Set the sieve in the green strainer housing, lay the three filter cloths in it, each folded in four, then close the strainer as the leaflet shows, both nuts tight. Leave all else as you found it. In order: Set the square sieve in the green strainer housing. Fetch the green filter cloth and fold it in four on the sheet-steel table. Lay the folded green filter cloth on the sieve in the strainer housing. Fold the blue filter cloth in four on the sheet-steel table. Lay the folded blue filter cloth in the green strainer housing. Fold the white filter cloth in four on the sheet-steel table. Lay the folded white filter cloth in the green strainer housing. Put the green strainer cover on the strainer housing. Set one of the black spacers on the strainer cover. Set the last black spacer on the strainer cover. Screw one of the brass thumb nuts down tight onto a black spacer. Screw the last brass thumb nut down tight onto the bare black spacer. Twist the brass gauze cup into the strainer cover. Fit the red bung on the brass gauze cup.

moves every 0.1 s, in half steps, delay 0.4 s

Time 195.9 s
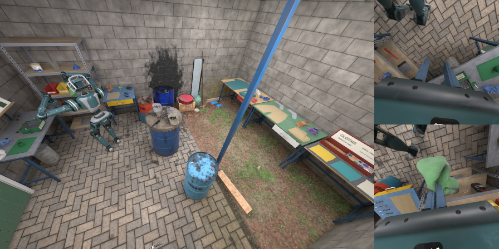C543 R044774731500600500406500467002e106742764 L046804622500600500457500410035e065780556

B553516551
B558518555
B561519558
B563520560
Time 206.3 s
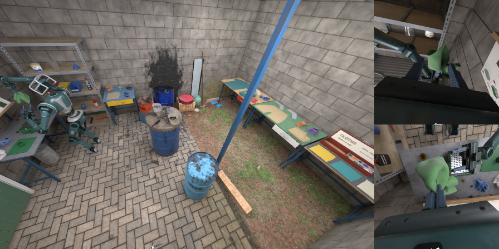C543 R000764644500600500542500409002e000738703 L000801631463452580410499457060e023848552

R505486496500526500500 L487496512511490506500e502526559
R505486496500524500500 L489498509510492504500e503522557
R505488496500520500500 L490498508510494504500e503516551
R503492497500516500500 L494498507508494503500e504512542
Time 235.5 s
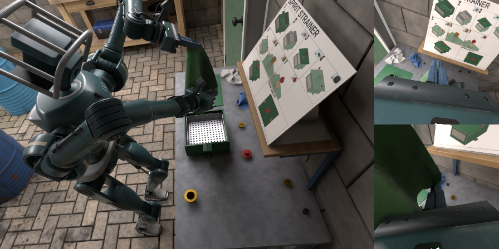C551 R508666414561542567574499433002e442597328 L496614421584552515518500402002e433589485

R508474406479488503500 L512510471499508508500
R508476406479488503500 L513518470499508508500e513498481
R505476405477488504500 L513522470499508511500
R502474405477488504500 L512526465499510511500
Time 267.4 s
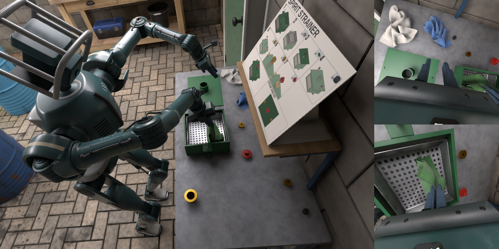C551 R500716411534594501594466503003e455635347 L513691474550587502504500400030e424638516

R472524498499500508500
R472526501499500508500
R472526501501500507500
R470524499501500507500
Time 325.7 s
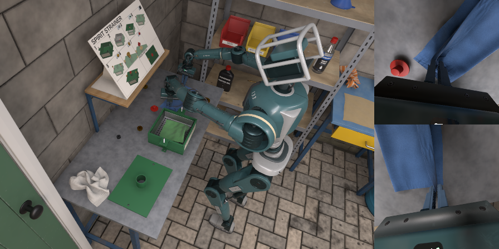C550 R527808594490599489407495536011e600731575 L503807540495599510600505502012e532725470

hold
hold
hold
hold
hold
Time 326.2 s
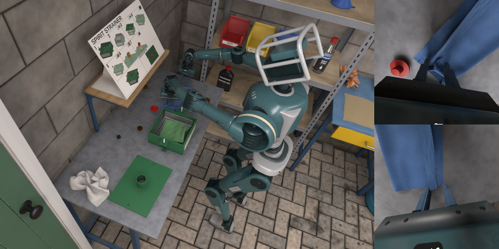C550 R527808593490599489407495536030e600731575 L503807540495599510600505502035e532725469

R497490501 L496490500e500490500
R495478502 L491480500e499480497
R496466500 L494470499501502503500
R499460497 L499462497503502504500
R503460495 L502462496504502506500
R503466493 L506466496504504506500
R504474495 L506474496503504504500
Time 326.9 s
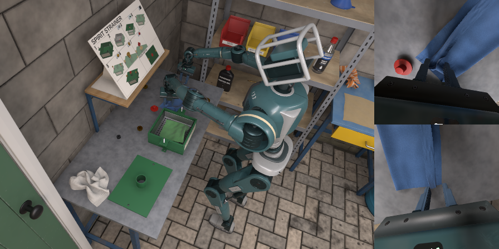C550 R526805594490599489407494536030e599730575 L502804540495599511600505502035e532723470

R502482496 L504482497
R501490498 L502492501502500501500
L502498501
hold
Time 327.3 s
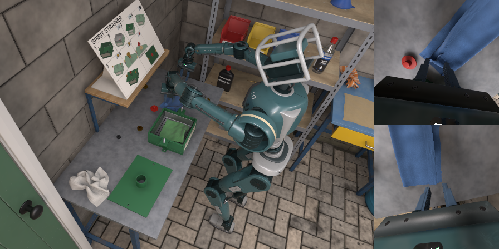C550 R526797593490599489407494536030e602725578 L502796539491599513600509499035e529714466

hold
L502502501499506497472
L506506501500510496500
L508510502500514496500
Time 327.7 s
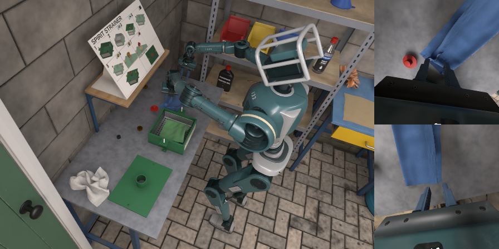C550 R527795592490599489407495536030e603723579 L503794539490599514600510499035e528712464

L511512501501518494500
L513512502502520492500
L513514502502520492500
L513518500502520492500
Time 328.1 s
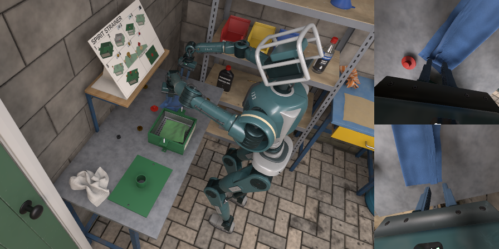C550 R527795592490599489407495536030e603723579 L504795539493599514600508494020e527713464

L511522501501518494500
L508534502502510496500
L506542501501504498500
L503538499
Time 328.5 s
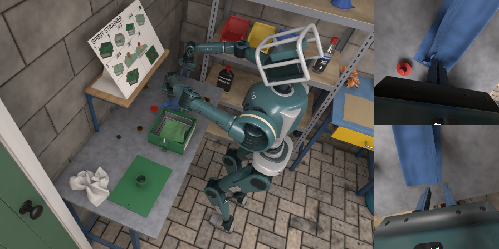C550 R527795592490599489407495536030e603723579 L506798539501599516598502479004e527717464

L500528500e510512507
hold
L500504500500500500497
hold
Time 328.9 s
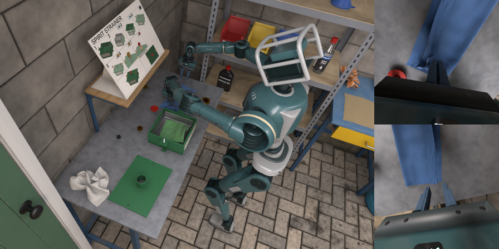C550 R527795592490599489407495536030e603723579 L508806539505599516596500472004e528723465

L500500500500500500505
hold
hold
hold
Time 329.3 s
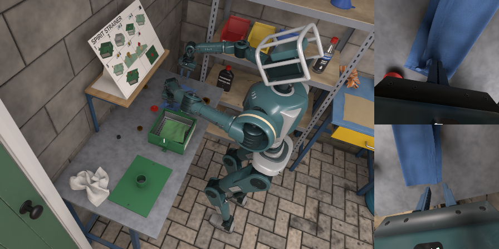C550 R527795592490599489407495536030e603723579 L508809539505599516596500472000e529725466

hold
hold
L500502500
L500504500
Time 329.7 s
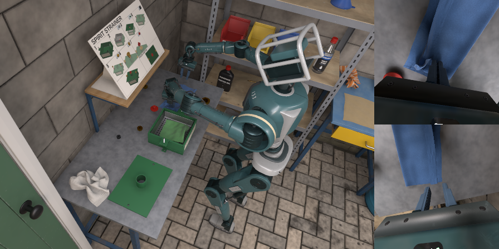C550 R527795592490599489407495536030e603723579 L508809539505599516596500472003e529725466

hold
L500502500
L500502500
L500502500
L500502500
L500502500
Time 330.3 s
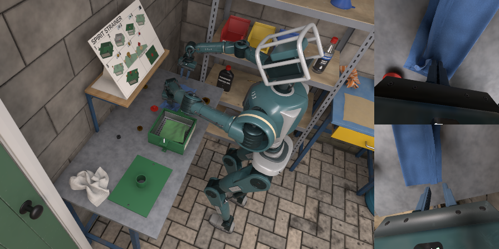C550 R527795592490599489407495536030e603723579 L508809539505599516596500472003e529725466

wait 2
L499502502500500500540
L497502501500500500540
L495502502500500500540
L492502503500500500540
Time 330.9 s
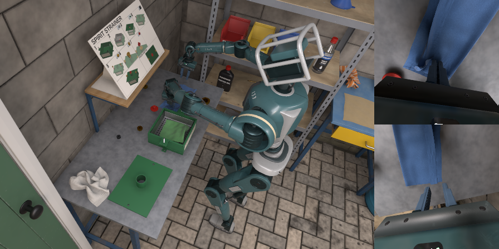C550 R527795592490599489407495536030e603723579 L508810539505599516596500472003e529725466

L491502505500500500540
L492502503500500500540
L492502503500500500540
L491502505500500500540
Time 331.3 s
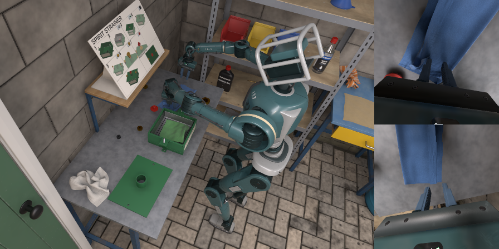C550 R527795592490599489407495536030e603723579 L507810540505599516596500472030e530726466

L493502505500500500539
L492502503
L492502503
L492502503
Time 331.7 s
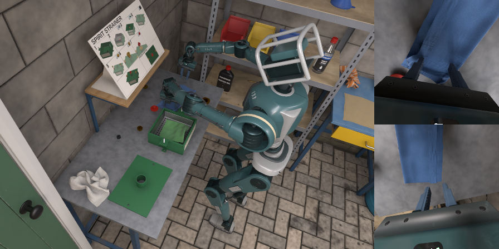C550 R527795592490599489407495536030e603723579 L505810540504599516596500472066e531727468

L492502503
L492502503
L494502504
L495502502
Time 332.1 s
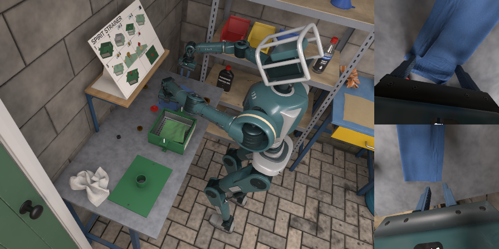C550 R527795592490599489407495536030e603723579 L503809541504599516596500472100e533729470

L497502501
hold
hold
L500490500
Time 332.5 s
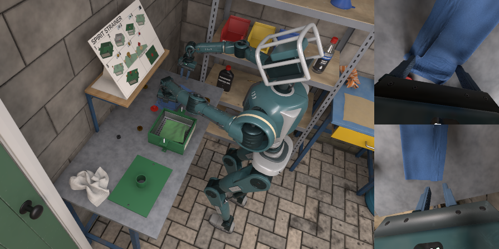C550 R527795592490599489407495536030e603723579 L502809542504599516596501472100e536731472

L500478500
L496466498501500503500
L495462497503502508500
L490466497503502512500
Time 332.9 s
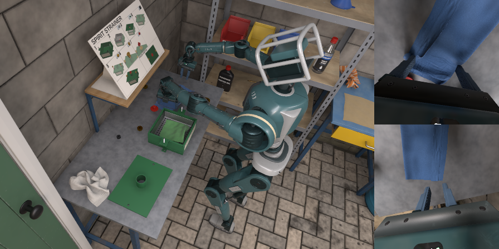C550 R527795592490599489407495536030e603723579 L501809542504599516596501472100e537732473

L489472499505504513500
L489474499505504513500
L489476499503502512500
L493482501503502508500
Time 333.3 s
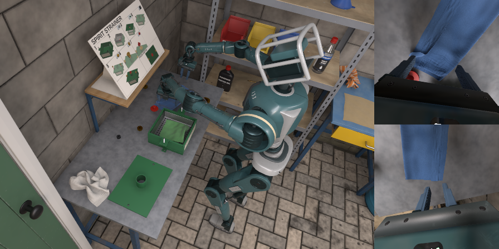C550 R527795592490599489407495536030e603723579 L500802542500598517596505471100e532725468

L496488500502502505500
L498494499
hold
hold
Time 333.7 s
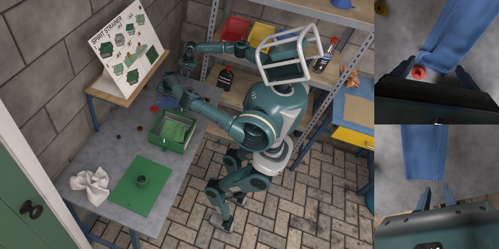C550 R527795592490599489407495536030e603723579 L498797542491598520594515470100e528718464

R501502498500500500477 L499498502498508504460
R503502495 L499496502499516506460
R503504493501502498500 L498494504498524508460e502490505
R503506490 L496494503496530509460
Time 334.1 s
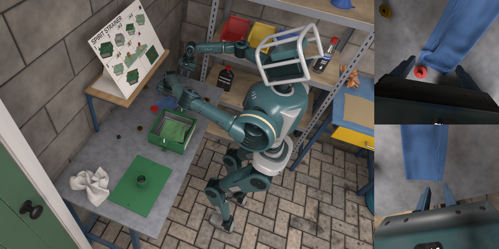C550 R527795592490599489407495536030e603723579 L498796542489597521594517469100e527716464

R503508490500502500500 L496492505495534511462
R504506491 L498494504495534511500
R504506491501502498500 L498494504495532511500
R504506491501504498500 L498492504495532511500
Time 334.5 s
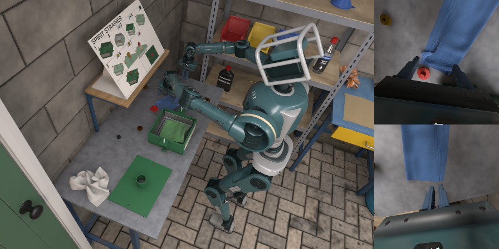C550 R527795591490599490407495537006e603723580 L497794542487597521587521456077e527715464

R504506491 L496492505495532511500
R504506491500502500500 L496492505495534511500
R504506491501502498500 L498494504495534511500
R503506490501504498500 L498494504495532511500
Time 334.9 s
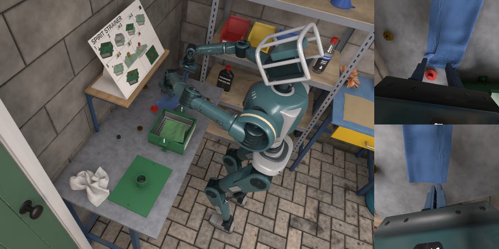C550 R528797589491599490408495539004e604723580 L497793543485597520571525434044e528715465

R503506488 L497492505496532509500
R504508491500502500500e505500503 L497492505496532509500e503492504
R503508493e499498502 L496494503495532511500
R502508492501502498500 L497494505495532511500
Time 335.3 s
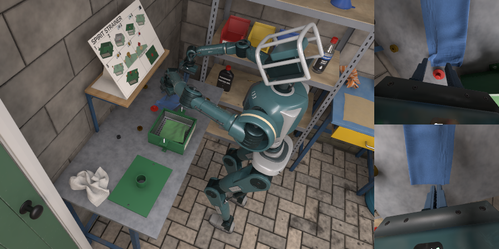C550 R529798587491599491409496541004e605723581 L496791544482596520549526417044e528714465

R502508492 L494496504495532511500
R503508493500502500500 L492500503494532513500
R503510493500502500500 L490508502493532514500
R503512495 L488512503495532515500
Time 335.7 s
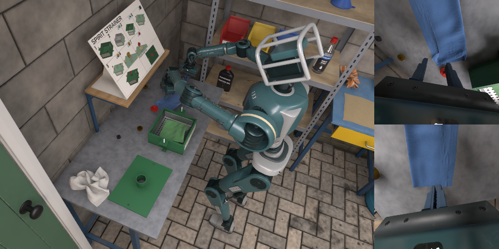C550 R530800585492599491409496542004e606723581 L495790545480596521525526407044e528713465

R502512496 L486516502495530515500
R502512496500502500500 L487516500493530514500
R502512496 L486514502493530514500
R501512498 L486514502495530515500e503500504
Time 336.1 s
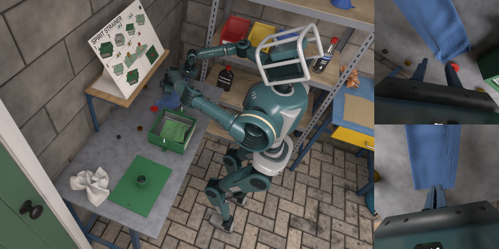C550 R530802583492599491410496543004e606723581 L494790545476595521502522403044e528714466

R498512499 L486514502495530515500e502502501
R500512500 L486512502495530515500e498510499
R500512500 L486514502493530514500e501510498
R500510500 L486514502493530514500
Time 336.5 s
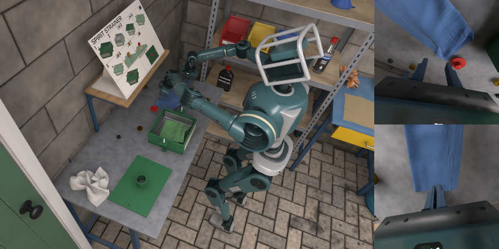C550 R531805582492599492410496544004e606725581 L490794546470593523474515405044e529716466

R500512500 L488520503496528513500
R500508500 L486524502497524512500
R500508500 L486530502497516507500e505538498
R500506500 L489532504498506504500
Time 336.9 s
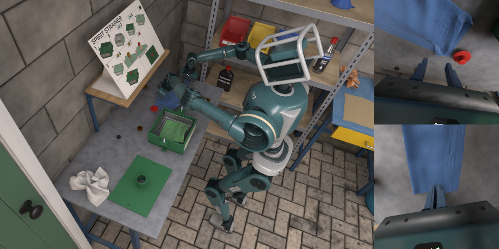C550 R531807582492599492410496544004e605726580 L487797546466590526450506413044e529718466

L493522501
L499508502
hold
hold
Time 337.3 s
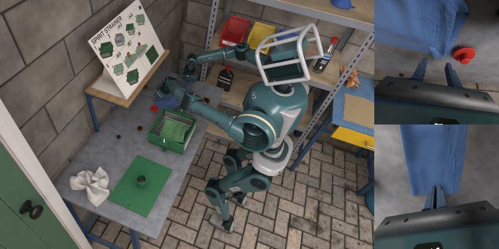C550 R531809582492599492410496544004e605727580 L484803546464589529437500422044e529723466

hold
R500502500
R500504500
R500506500
R500506500500500500497
hold
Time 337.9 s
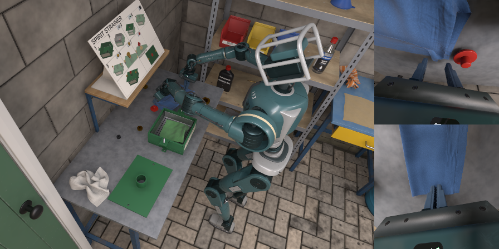C550 R531809582492599492410496544004e605727580 L484805547463588529438499422044e531727467

R500506500501500498506
hold
R500506500500500500500
L500500500
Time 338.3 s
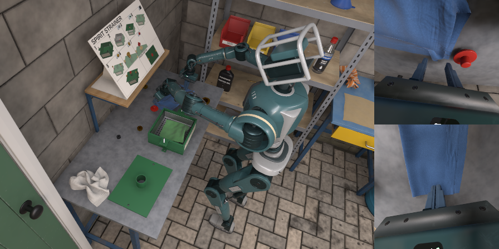C550 R531810582492599492410496544000e605728580 L484804547463588529438499422044e531726467

hold
hold
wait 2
L500504500
L500508500
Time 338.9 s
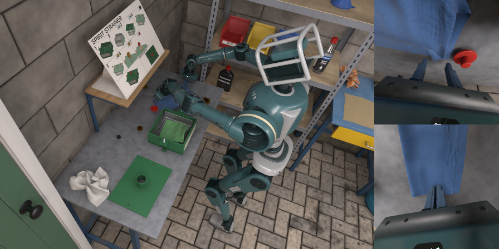C550 R531810582492599492410496544003e604728579 L484804547463588529438499422044e531726467

L499512502
L499512502
L499510502
L499512502
R503504499 L499512502
L500508500
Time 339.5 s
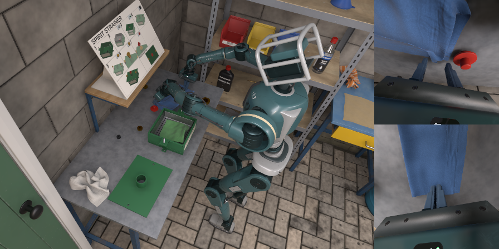C550 R531810582492599492410496544003e604728579 L484806547463588529438499422044e531728467

R500506500 L500502500
hold
hold
L499500502500500500460
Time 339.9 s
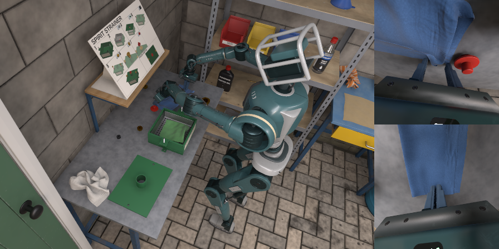C550 R531810582492599492410496544003e604728580 L484808547463588529438499422044e532730468

L499500502500500500460
L502502501500500500462
hold
hold
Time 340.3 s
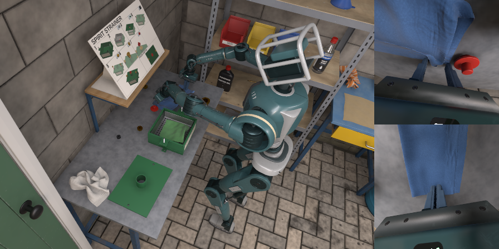C550 R531810582492599492410496544003e604728579 L484809547463588529438499422044e532730468

hold
hold
hold
L498498499
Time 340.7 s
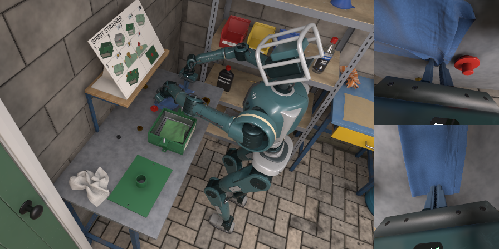C550 R531810582492599492410496544003e604728579 L484809547463588529438499422015e532730468

L499494497
L499490497
L499490497
L501490498
L501490498
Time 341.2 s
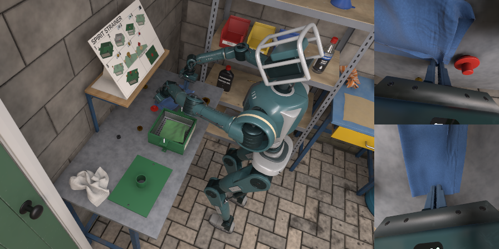C550 R531810582492599492410496544003e604728579 L484809547463588529438499422008e532730468

L500490496
L500490496
L500490496
L499490497
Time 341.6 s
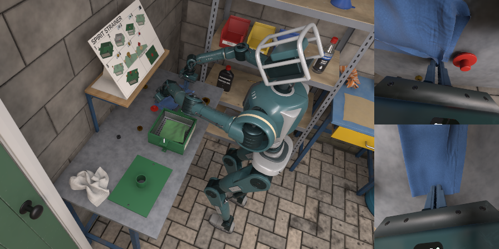C550 R531810582492599492410496544003e604728579 L484806546463588529438499422008e531728467

L499490497
L500490496
L498490495
L495492496
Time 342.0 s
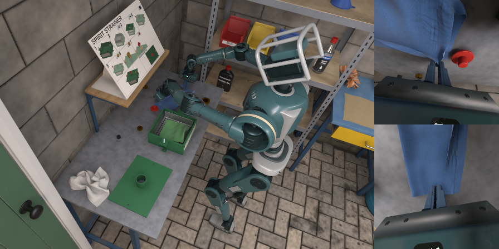C550 R531810582492599492410496544003e604728579 L484804545463588529438499422008e529725465

L497492496
L500490496
L498490495
L496492494
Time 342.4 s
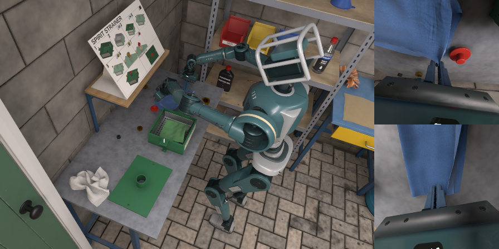C550 R531810582492599492410496544003e604728579 L484802544463588529438499422008e527723463

L494492495e496488494
L495492496500502500500e497484496
L497494496e497488496
L496496494e495498497
